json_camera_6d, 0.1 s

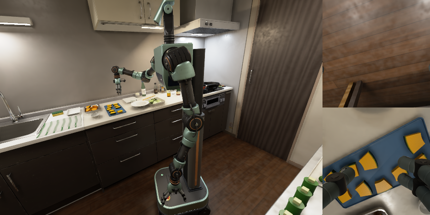R -446 -167 1392, 7 93 36, 9 35 -93, 52, tips 0 -35 145, 12 34 146, -12 34 146. L 79 596 824, -2 97 25, 99 -2 15, 126, tips 0 75 145, 12 -74 147, -12 -74 147. Base. Camera 1359, -6 -93 -36
{"right": {"position": [-0.446, -0.167, 1.392], "rotation": [0.994, -0.094, 0.061, 0.090, 0.352, -0.932], "gripper": 0.052, "thumb": [0.000, -0.035, 0.145], "index": [0.012, 0.034, 0.146], "middle": [-0.012, 0.034, 0.146]}, "left": {"position": [0.079, 0.596, 0.824], "rotation": [-0.152, -0.251, 0.956, 0.988, -0.022, 0.152], "gripper": 0.126, "thumb": [0.000, 0.075, 0.145], "index": [0.012, -0.074, 0.147], "middle": [-0.012, -0.074, 0.147]}, "base": [0.000, 0.000, 0.000]}

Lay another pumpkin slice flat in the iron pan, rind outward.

{"right": {"position": [-0.446, -0.163, 1.388], "rotation": [0.991, -0.104, 0.085, 0.116, 0.349, -0.930], "gripper": 0.052, "thumb": [0.000, -0.035, 0.145], "index": [0.012, 0.034, 0.146], "middle": [-0.012, 0.035, 0.146]}, "left": {"position": [0.079, 0.597, 0.824], "rotation": [-0.152, -0.253, 0.955, 0.988, -0.022, 0.152], "gripper": 0.126, "thumb": [0.000, 0.075, 0.145], "index": [0.012, -0.074, 0.147], "middle": [-0.012, -0.074, 0.147]}, "base": [0.000, 0.000, 0.000]}
